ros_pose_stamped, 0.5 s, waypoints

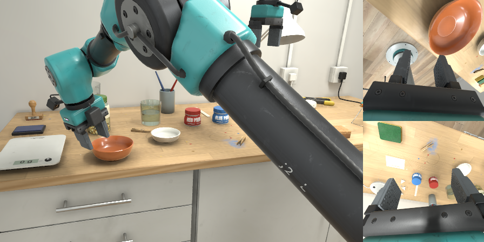R 601 -263 334, 0 0 -100, 0 100 0, 94. L 758 224 98, 5 -30 -95, 18 -94 30, 45. Camera 94 525 383, 70 -64 -32, -67 -75 2
right_pose: {position: {x: 0.6009, y: -0.2627, z: 0.3335}, orientation: {x: 0.000, y: 1.000, z: 0.000, w: 0.000}}
right_gripper: {position: 0.0940}
left_pose: {position: {x: 0.7585, y: 0.2240, z: 0.0980}, orientation: {x: 0.984, y: 0.096, z: 0.013, w: 0.152}}
left_gripper: {position: 0.0448}

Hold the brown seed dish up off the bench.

right_pose: {position: {x: 0.6010, y: -0.2628, z: 0.3334}, orientation: {x: 0.000, y: 1.000, z: 0.000, w: 0.000}}
left_pose: {position: {x: 0.7828, y: 0.2178, z: 0.0803}, orientation: {x: 0.983, y: 0.097, z: 0.015, w: 0.156}}
